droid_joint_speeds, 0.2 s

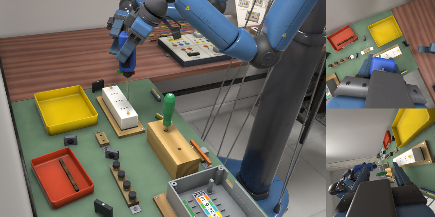R joints 18 2 90 75 -82 -2, 527 -137 206, 44 86 -26, -2 -28 -96, 68. L joints -16 9 117 5 -97 -9, 538 61 263, 45 -22 -87, -45 -89 -1, 46. Torso joints 787. Base. Camera 738 907 684, -30 -76 -57, -95 31 8

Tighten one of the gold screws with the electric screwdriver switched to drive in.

[0.00, -0.01, 0.03, -0.01, 0.02, -1.85, 0.27, -0.47, 0.22, -0.36, -0.23, 0.16, 0.37, 0.61, 0.000, 0.000, 0.000, 0.00]
